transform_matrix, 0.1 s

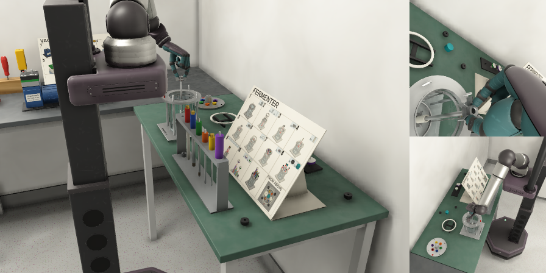R 296 409 249, -4 -25 -97, 94 -34 4, 5, tips 15 33 124, 16 62 125, 7 45 63, -10 43 56, -22 42 51. Base. Camera -54 -1091 711, 26 86 -43, 96 -29 0
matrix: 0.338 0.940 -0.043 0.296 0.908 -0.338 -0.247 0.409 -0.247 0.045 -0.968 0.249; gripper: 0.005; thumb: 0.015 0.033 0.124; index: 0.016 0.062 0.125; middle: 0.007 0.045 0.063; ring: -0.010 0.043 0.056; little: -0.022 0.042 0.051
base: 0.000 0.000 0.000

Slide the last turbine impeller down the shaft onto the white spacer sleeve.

matrix: 0.337 0.940 -0.045 0.297 0.910 -0.337 -0.241 0.409 -0.242 0.040 -0.970 0.236; gripper: 0.000; thumb: 0.016 0.044 0.120; index: 0.018 0.050 0.121; middle: 0.007 0.045 0.064; little: -0.022 0.042 0.050
